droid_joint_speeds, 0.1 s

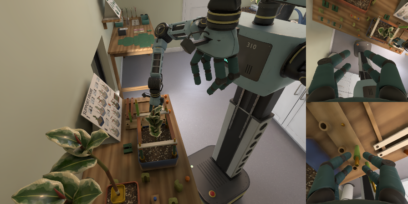R joints 64 68 -111 108 -119 52 12, 345 -313 90, 0 0 -100, -77 -64 0, 25, tips 19 -20 131, 19 21 131, -19 20 131, -19 -20 131. L joints 142 37 -109 98 -48 99 -32, 404 138 594, 0 0 -100, 0 -100 0, 30, tips 19 23 131, 19 -23 131, -19 -23 131, -19 23 131. Torso joints 824. Base. Camera 676 389 834, -31 -69 -65, -89 45 -6

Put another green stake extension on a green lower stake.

[0.00, 0.00, 0.00, 0.00, 0.00, 0.00, 0.00, 0.83, 0.000, 0.050, 0.000, 0.000, -0.049, 0.001, 0.000, -0.042, 0.000, 0.000, 0.053, -0.001, 0.00, 0.00, 0.00, 0.00, 0.00, 0.00, 0.00, 0.73, 0.000, 0.000, 0.000, 0.000, 0.000, 0.000, 0.000, 0.000, 0.000, 0.000, 0.000, 0.000, 0.000, 0.000, 0.000, 0.00]
